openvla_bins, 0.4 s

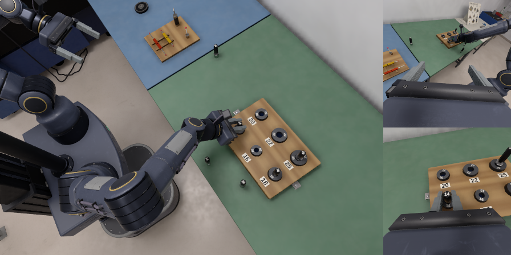R 171 -10 913, 77 -11 63, 43 81 -39, 21. L -328 -255 818, 88 42 24, -24 81 -53, 110. Base. Camera 925, -13 -37 -92

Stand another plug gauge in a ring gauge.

127 125 120 128 128 128 70 128 128 128 128 128 128 255 128 128 128
